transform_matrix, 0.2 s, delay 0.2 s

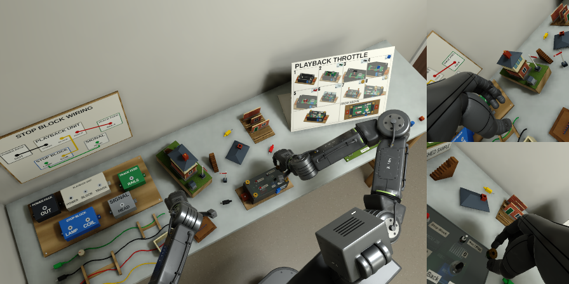R 446 -231 930, 1 0 -100, 96 -28 1, 8, tips 9 25 104, 16 53 105, 5 38 59, -8 34 53, -18 34 48. L 499 172 1082, 1 0 -100, -94 34 -1, 24, tips 13 -21 104, 20 -57 105, 5 -58 105, -8 -34 55, -18 -33 50. Base. Camera 130 383 2256, 36 -33 -87, -64 -76 2
right matrix: 0.276 0.961 0.006 0.446 0.961 -0.276 -0.004 -0.231 -0.002 0.006 -1.000 0.930; gripper: 0.008; thumb: 0.009 0.025 0.104; index: 0.016 0.053 0.105; middle: 0.005 0.038 0.059; ring: -0.008 0.034 0.053; little: -0.018 0.034 0.048
left matrix: -0.336 -0.942 0.005 0.499 -0.942 0.336 -0.003 0.172 0.001 -0.006 -1.000 1.082; gripper: 0.024; thumb: 0.013 -0.021 0.104; index: 0.020 -0.057 0.105; middle: 0.005 -0.058 0.105; ring: -0.008 -0.034 0.055; little: -0.018 -0.033 0.050
base: 0.000 0.000 0.000

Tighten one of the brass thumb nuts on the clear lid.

right matrix: 0.277 0.961 0.006 0.446 0.961 -0.277 -0.004 -0.231 -0.002 0.007 -1.000 0.930; gripper: 0.004; thumb: -0.001 0.028 0.104; index: 0.025 0.049 0.105; middle: 0.005 0.038 0.058
left matrix: -0.336 -0.942 0.005 0.498 -0.942 0.336 -0.003 0.172 0.001 -0.006 -1.000 1.082; middle: 0.005 -0.057 0.105; little: -0.017 -0.033 0.049
